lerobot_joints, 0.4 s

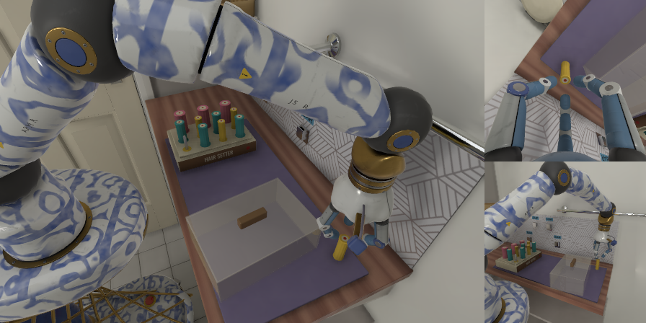R joints 16 45 9 70 0 63 -132, 634 -89 99, 5 9 -99, -53 84 5, 30, tips 0 -23 146, 20 12 147, -20 12 147. Torso joints 528. Base. Camera 430 -358 523, 5 75 -66, 99 -10 -3
{"j1.pos": 16.2, "j2.pos": 45.0, "j3.pos": 8.6, "j4.pos": 70.3, "j5.pos": -0.3, "j6.pos": 63.0, "j7.pos": -132.2, "grip.pos": 21, "thumb_x.pos": 0.0, "thumb_y.pos": -23.2, "thumb_z.pos": 146.4, "index_x.pos": 20.1, "index_y.pos": 11.7, "index_z.pos": 146.7, "middle_x.pos": -19.9, "middle_y.pos": 11.7, "middle_z.pos": 146.6, "t1.pos": 528.3, "forward.pos": 0.0, "left.pos": 0.0, "turn_left.pos": 0.0}

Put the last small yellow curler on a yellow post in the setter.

{"j1.pos": 16.3, "j2.pos": 47.1, "j3.pos": 8.6, "j4.pos": 71.9, "j5.pos": -0.6, "j6.pos": 59.3, "j7.pos": -132.3, "grip.pos": 18, "thumb_x.pos": 0.0, "thumb_y.pos": -19.7, "thumb_z.pos": 146.4, "index_x.pos": 16.6, "index_y.pos": 9.2, "index_z.pos": 146.7, "middle_x.pos": -16.9, "middle_y.pos": 9.2, "middle_z.pos": 146.6, "t1.pos": 528.3, "forward.pos": 0.0, "left.pos": 0.1, "turn_left.pos": 0.0}
